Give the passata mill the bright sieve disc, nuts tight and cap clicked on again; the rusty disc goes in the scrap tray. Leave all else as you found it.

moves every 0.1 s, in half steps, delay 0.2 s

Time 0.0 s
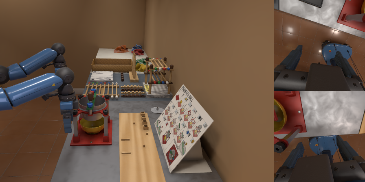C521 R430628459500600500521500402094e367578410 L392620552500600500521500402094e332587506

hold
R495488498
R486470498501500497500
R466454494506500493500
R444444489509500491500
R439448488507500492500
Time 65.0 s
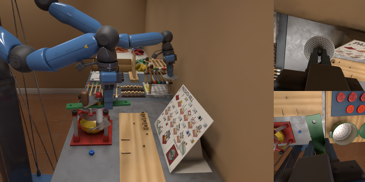C521 R479582420500600500523500403031e404547435 L556597566521598503513500401013e464542554

hold
hold
B500499501
B499496508
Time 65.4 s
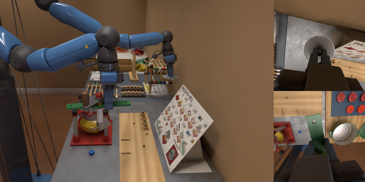C521 R479582420500600500523500403031e404547435 L556597566521598503513500401013e464542554

B497491519
B495485530
B494480541
B493475551
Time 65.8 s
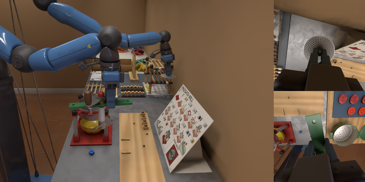C521 R481583425499600500528500404031e405547436 L550598575520598504518500402013e459542557

B492471559
B491467565
B491465571
B491464575
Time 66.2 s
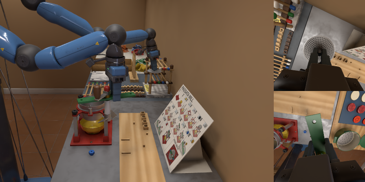C521 R484582444500600500547500412031e407547440 L521597605519598508538500407013e439542568

B490463576
L499498498 B490463576
B491464574
B491465571
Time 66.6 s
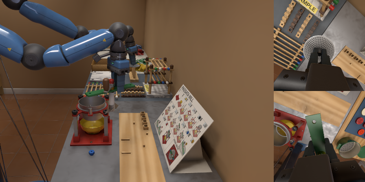C521 R483582467500600500566500425031e409547445 L482597632517598512558500419013e410542577

B491468566
B492472559
B494476550
B495480540
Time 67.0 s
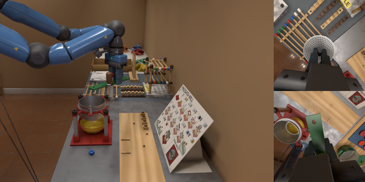C521 R479582483500600500578500438031e410547449 L448597645515598515572500430013e384542579

B496486530
B497492519
B498497508
hold
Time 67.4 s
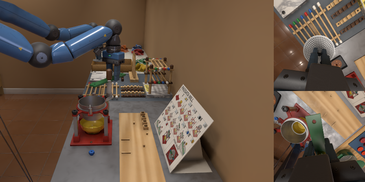C521 R476582492500600500584500446031e411547452 L430597650513598516578500438013e372542578

hold
hold
hold
hold
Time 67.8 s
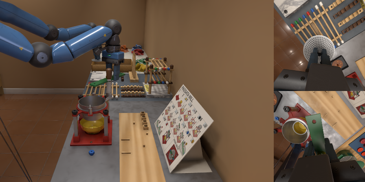C521 R475582493500600500584500446031e411547452 L429598651513598516578500438013e372542578

L500498476500502500500
L503502450500504500500
L509504419500510500500
L514502397501516502500
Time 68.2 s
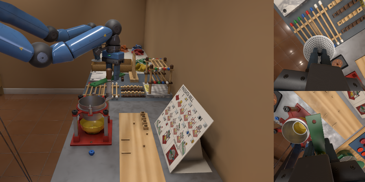C521 R475582493500600500584500446031e411547452 L430598646513598516577500437013e371548575

L513500381499520503500
L513500377499524503500
L513500375499526503500
L513500375498526501500
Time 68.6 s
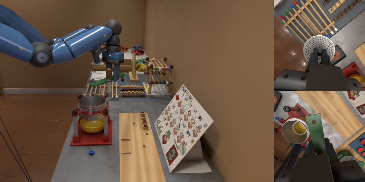C521 R475582492500600500584500446031e411547452 L433598618515598514565501424013e368563560

L515500376498526501500
L515500376498528501500
L515500376498528501500
L515500376500528500500
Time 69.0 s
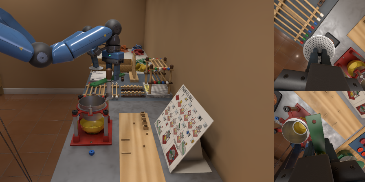C521 R475582493500600500584500446031e411547452 L436598594516598511551501414013e366572546

L514500374500526500500
L514502374498526501500
L514504374498526501500
L515508376500526500500
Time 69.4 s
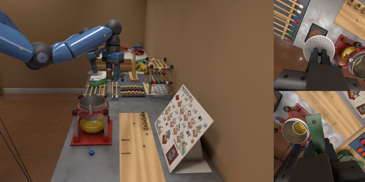C521 R475582492500600500584500446031e411547452 L440599563518598507530501405013e363577534

L514512379500526500500
L514518379497524499500
L512524380497524499500
L513530381499524498500
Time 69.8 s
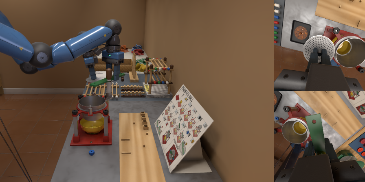C521 R475582492500600500584500446031e411547452 L443602540519598504514501401013e361579524

L511538387498520496500
L510542398497518497500
L507540429497514499500
L503534459499508498500
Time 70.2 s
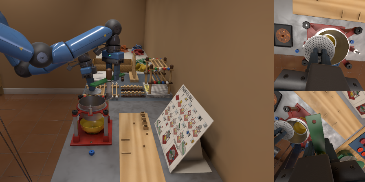C521 R475582492500600500584500446031e411547452 L446610515520598500498501400013e358581516

L501520482
hold
hold
hold
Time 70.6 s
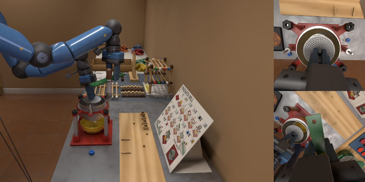C521 R475582492500600500584500446031e411547452 L446615509521598499495500400013e357581514

hold
hold
L500498500
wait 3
L498520501
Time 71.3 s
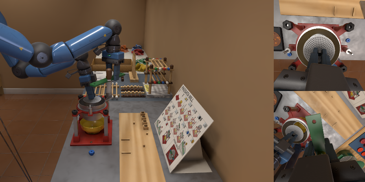C521 R475582492500600500584500446031e411547452 L446615509521598499495500400013e357581514

L496542502
L496560500
L497568499
L499568498
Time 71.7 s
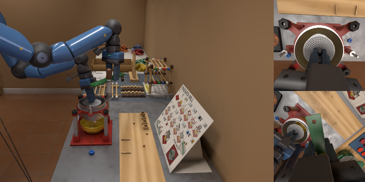C521 R475582492500600500584500446031e411547452 L446624510521598499495500400013e355582515

L500562500
L498544501
L498526501500500500521
L497512499
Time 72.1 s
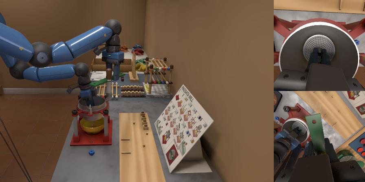C521 R475582492500600500584500446031e411547452 L446637510521598499495500400013e354582515

hold
hold
L500498500
hold
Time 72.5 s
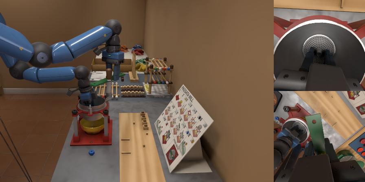C521 R475582492500600500584500446031e411547452 L446639510521598499495500400034e354582515

L500494500
L500478500
L497456499
L497430499
L498416501
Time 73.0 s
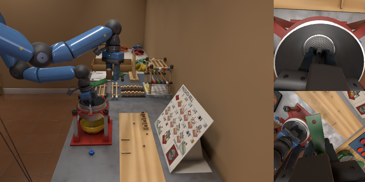C521 R475582492500600500584500446031e411547452 L446636510521598499495500400034e354582515

L498418501
L494430505498498501503
L481450522497492503500
R496498502 L465468543498484505505
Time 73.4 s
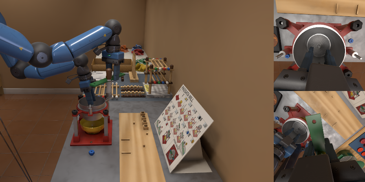C521 R475582492500600500584500446031e411547452 L445617510521598499495500400034e356582515

R483504515500496500500 L451482569496476506500
R465512529500488500500 L445494590495470509503
R444520546498472501500 L454508605495468509500
R428526560498456501500 L467520610495470509503
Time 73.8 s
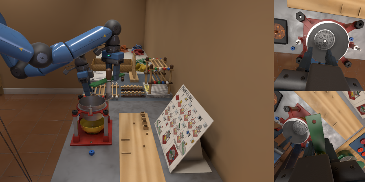C521 R473583494500600500585500448031e408549453 L438612521517598499509497400042e352583519

R421528563500448500500 L476538601496476511500
R420528561500446500500 L480556586501480511500
R425530557500448500500 L475576565502484510500
R433530551500454500500 L466592545502490508503
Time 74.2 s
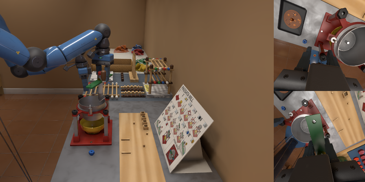C521 R458590507500600500598500479031e398555458 L431619544510599498530495405045e351583525

R453534533498470501500 L460600527502494508500
R474542516498486501500 L457604518502496508500
R492550506500494500500 L463602511501498506500
R500554500 L472594506502498504500
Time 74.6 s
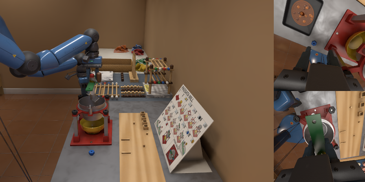C521 R445598517500600499600500508031e392558460 L423639553503600499537498407048e346584525

R501548497 L483572501502500504500
R501534497 L491548500
R499518498 L497522499
R497508499
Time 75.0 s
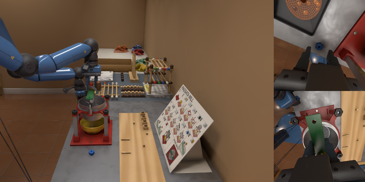C521 R445609517500600500599500510031e391560459 L418658555500600500538500407048e345585525

R498502501
hold
hold
hold
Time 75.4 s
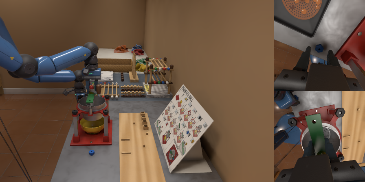C521 R445612517500600500600500510031e391560459 L418660554500600500538500407048e345585525

R499496498
hold
hold
hold
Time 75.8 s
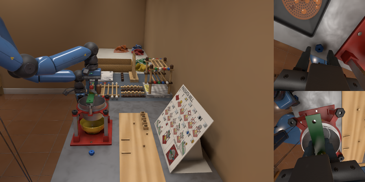C521 R445611517500600500600500510031e391560459 L418660554500600500538500407048e345585525

hold
R499502498
R499506498
R499506498
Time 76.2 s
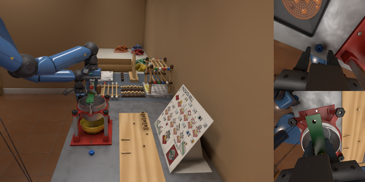C521 R445612517500600500600500510031e391560459 L418660554500600500538500407048e345585525

R499504498
R500504500
R500506500
R500504500
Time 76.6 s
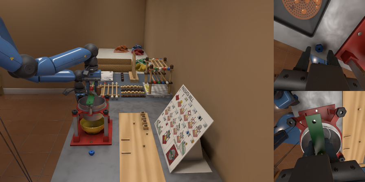C521 R445614517500600500600500510031e390561459 L418660554500600500538500407048e345585525

R497504499
R497504499
R499506498
hold
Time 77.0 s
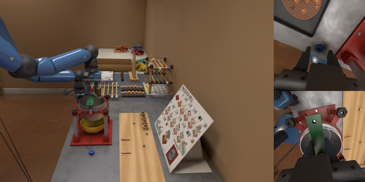C521 R445616517500600500600500510031e390561459 L418660554500600500538500407048e345585525

R500498500
hold
hold
hold
hold
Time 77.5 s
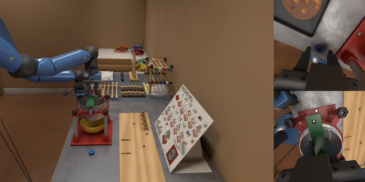C521 R445616517500600500600500510031e390561459 L418660554500600500538500407048e345585525

hold
R498496501
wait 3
R500502500
R500508500
R499510498
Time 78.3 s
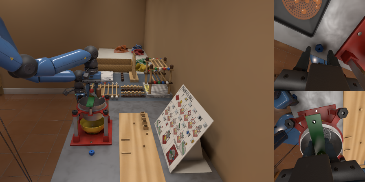C521 R445617517500600500600500510031e390560459 L418660554500600500538500407048e345585525

R497510499
R498508501
R500508500500500500521
hold
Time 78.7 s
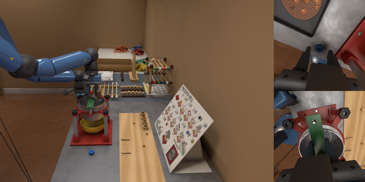C521 R445619517500600500600500510031e390561459 L418660554500600500538500407048e345585525

hold
hold
hold
hold
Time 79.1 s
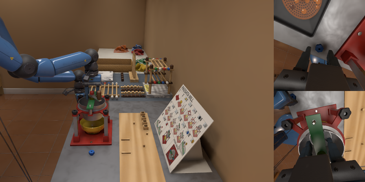C521 R445620517500600500600500510052e391560459 L418660554500600500538500407048e345585525

R497496499
R497480499
R500460500
R501440502502498499500
R498430501503496497500
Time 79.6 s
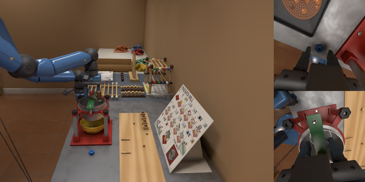C521 R445617517500600500600500510052e390560459 L418660554500600500538500407048e345585525

R492436493504494494500
R487448477506492493497
R481468449506494493500
R479490422504500494500
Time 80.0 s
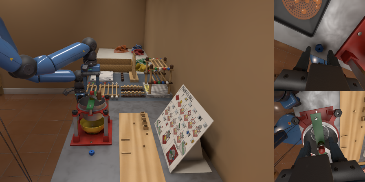C521 R444603516503600503599496513052e388563457 L418660555500600500538500407048e345585525

R489510399503504497500
R501524387501504497500
R514540388
R526552395498498501500
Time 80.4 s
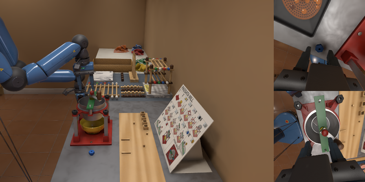C521 R441602498508600506599491513049e381575442 L418660554500600500538500407048e345585525

R532566408495492503500
R531580419495488503500
R527594435495484504500
R523604450495478504500
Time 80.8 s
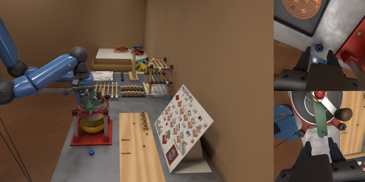C521 R447614476507600505598493517049e378580431 L418660554500600500538500407048e345585525

R518610463495476504500
R514614469495476504500
R510610478495478503500
R507600486496482502500
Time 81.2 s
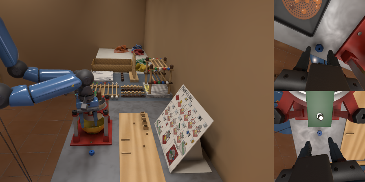C521 R451638466502600502594497533049e380580428 L418660554500600500538500407048e345585525

R504570494498490501500
R501540497
R502520499
R500512500500498500500
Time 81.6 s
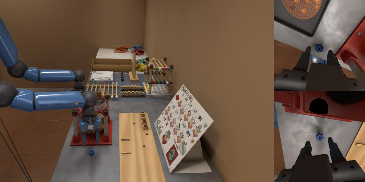C521 R453657463500600500590500543049e383578429 L418660554500600500538500407048e345585525

R500508500
hold
R500502500
hold
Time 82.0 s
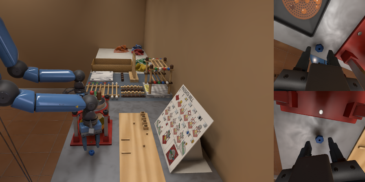C521 R453660462500600500590500544049e384578429 L418660554500600500538500407048e345585525

hold
hold
R500516500500500500495 L500518500500500500496
R499534498 L500536500
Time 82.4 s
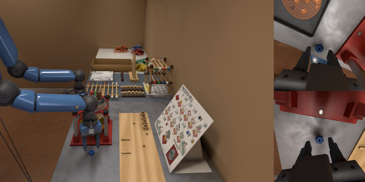C521 R453660463500600500590500544049e384577429 L418660554500600500538500407048e345585525

R501536497 L500538500
R502530499 L500528500
R500518500500500500465 L500516500500500500465
hold
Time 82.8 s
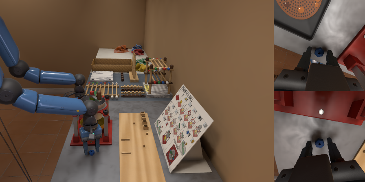C521 R453668462499600500590501544037e387576431 L418668554500600500538500407037e347584526

hold
hold
hold
R500496500 L500496500
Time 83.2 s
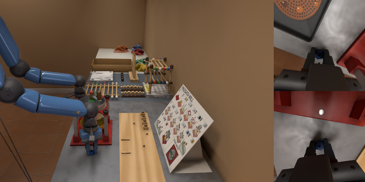C521 R453668462500600500590500544025e388575431 L418668554500600500538500407025e347584526

R500480500 L500480500
R498462501 L500458500499496498500
R496438500501492497500 L503432497501484497500
R492418502503482497500 L506414495501468497500
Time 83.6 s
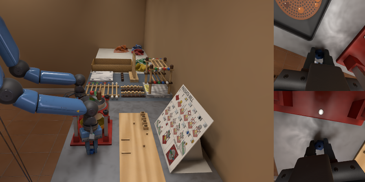C521 R453663462500600500590500544025e385577430 L418663554500600500539499408025e346584526

R483402506505460496500 L514412491500444496500
R476396509504438494500 L519418489497422495500
R471400513504424489500 L523426487497414493500
R470404516503416488500 L523434487496412491500
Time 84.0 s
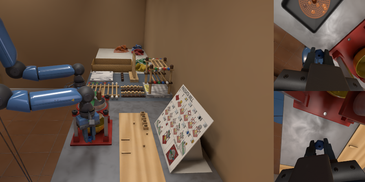C521 R450643463504600503574495567025e376581426 L420645553504600501572498430025e344585524

R469410519499416489500 L523440487494412492500
R473414523498416490500 L522442485494412492500
R482424537494418492500 L521446484492412493500
R493432552490422498500 L522450481490410493500
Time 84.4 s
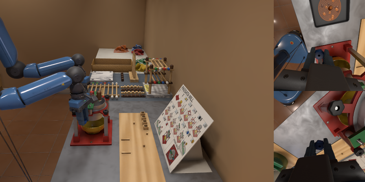C521 R443623468509599508519490598025e370583425 L425631550510600501599490490025e345585524

R503446563487434506500 L526454479490410493500
R511460566487448510500 L527458477489412496500
R509480549491468509500 L528460469488412499500
R505496526495484504500 L528460465488412503500
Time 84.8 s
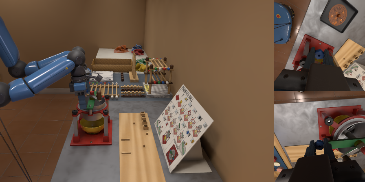C521 R444610482503600502467499594025e380578435 L431619544513599502578489562025e349584523

R501502513497492503500 L530458460490412507500
R501502506499496503500 L527460459491416509500
L521474468493438508500
R501500502500498500500 L514492483496464506500
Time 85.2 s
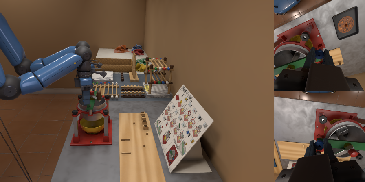C521 R444611484500600500461500592025e383575439 L438611536507600501526497596025e359580523

L507500492497478503500
L505500496499484503500
L502500495501490502500
L500498496500496500500
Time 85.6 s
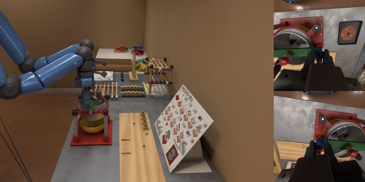C521 R444611485500600500460500592025e383575439 L439611534503600501510499599025e363579522

hold
hold
hold
hold
